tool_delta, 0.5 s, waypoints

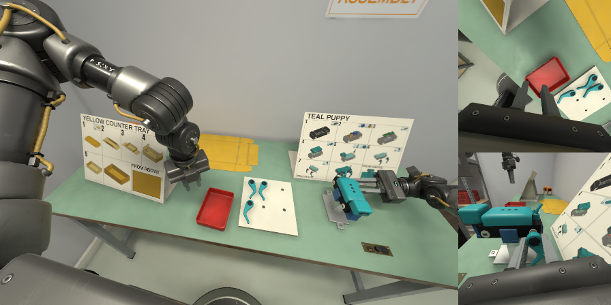R 484 507 361, -96 21 19, 14 -23 96, 28. L -115 425 305, -1 100 6, 90 -2 44, 25. Base. Camera 607, 0 68 73, 100 0 0

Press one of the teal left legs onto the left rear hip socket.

R504500514499503496491 L500500500 B500500500
